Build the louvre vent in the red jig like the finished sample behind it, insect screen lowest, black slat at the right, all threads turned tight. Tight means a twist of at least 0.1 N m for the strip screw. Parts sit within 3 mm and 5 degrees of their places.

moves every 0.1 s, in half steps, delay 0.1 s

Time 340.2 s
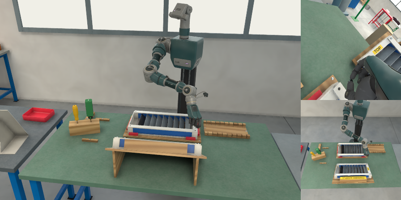C525 R565705586500600500521500402000t518537606i518559607m507544565r490542558l479541553e499648667

hold
hold
R498500505
hold
hold
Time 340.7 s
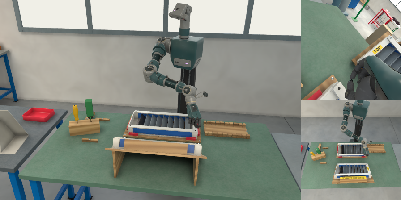C525 R565705587500600500521500402000t518537606i518559607m507544565r490542558l479541553e498648667

hold
R504510511
R510522520
R509528524
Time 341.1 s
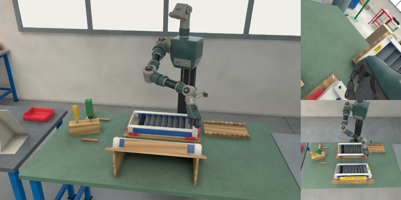C525 R566707588500600500521500402000t518537606i518559607m507544565r490542558l479541553e498649668

R508524521
R504518511
R501512504
R500506500
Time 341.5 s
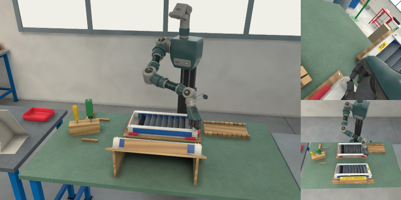C525 R566711591500600500521500402000t518537606i518559607m507544565r490542558l479541553e498652669

hold
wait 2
R500500500
R500502500
R500504500
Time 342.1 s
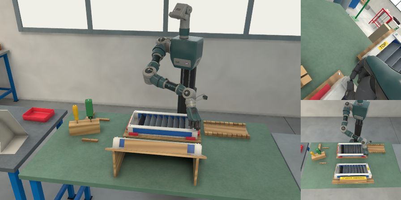C525 R566712590500600500521500402000t518537606i518559607m507544565r490542558l479541553e498652669

hold
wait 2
R501500502
R501502502
hold
